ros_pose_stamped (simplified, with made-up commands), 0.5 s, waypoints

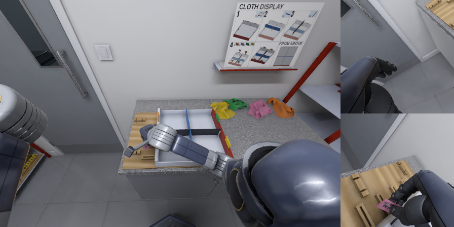R 440 -87 139, 9 0 -100, 99 9 9, 0, tips 15 40 124, 24 52 126, 6 54 125, -10 42 57, -22 41 51. L 357 384 263, -1 -1 -100, -94 34 0, 96, tips 15 12 123, 21 -106 124, 4 -106 125, -13 -107 122, -28 -104 102. Base. Head -26 44. Camera 107 -36 645, 64 -32 -70, -44 -90 0
right_pose: {position: {x: 0.4401, y: -0.0872, z: 0.1388}, orientation: {x: 0.673, y: 0.739, z: 0.031, w: 0.034}}
right_gripper: {position: 0.0000}
right_thumb: {thumb_x: 0.0146, thumb_y: 0.0404, thumb_z: 0.1242}
right_index: {index_x: 0.0243, index_y: 0.0520, index_z: 0.1260}
right_middle: {middle_x: 0.0062, middle_y: 0.0539, middle_z: 0.1249}
right_ring: {ring_x: -0.0103, ring_y: 0.0420, ring_z: 0.0565}
right_little: {little_x: -0.0216, little_y: 0.0413, little_z: 0.0514}
left_pose: {position: {x: 0.3566, y: 0.3835, z: 0.2631}, orientation: {x: 0.575, y: -0.818, z: 0.001, w: 0.004}}
left_gripper: {position: 0.0960}
left_thumb: {thumb_x: 0.0151, thumb_y: 0.0120, thumb_z: 0.1231}
left_index: {index_x: 0.0211, index_y: -0.1057, index_z: 0.1242}
left_middle: {middle_x: 0.0040, middle_y: -0.1062, middle_z: 0.1253}
left_ring: {ring_x: -0.0125, ring_y: -0.1069, ring_z: 0.1215}
left_little: {little_x: -0.0281, little_y: -0.1044, little_z: 0.1022}
base: {forward: 0.0000, left: 0.0000, turn_left: 0.000}
head: {pan: -0.459, tilt: 0.772}

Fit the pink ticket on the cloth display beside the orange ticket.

right_pose: {position: {x: 0.4447, y: -0.1019, z: 0.1397}, orientation: {x: 0.543, y: 0.838, z: 0.032, w: 0.037}}
right_thumb: {thumb_x: 0.0203, thumb_y: 0.0762, thumb_z: 0.1043}
right_index: {index_x: 0.0186, index_y: 0.0319, index_z: 0.1169}
right_middle: {middle_x: 0.0047, middle_y: 0.0374, middle_z: 0.1147}
right_ring: {ring_x: -0.0105, ring_y: 0.0422, ring_z: 0.0564}
right_little: {little_x: -0.0208, little_y: 0.0405, little_z: 0.0518}
left_pose: {position: {x: 0.3568, y: 0.3837, z: 0.2633}, orientation: {x: 0.575, y: -0.818, z: 0.000, w: 0.003}}
base: {forward: -0.0001, left: 0.0000, turn_left: 0.000}
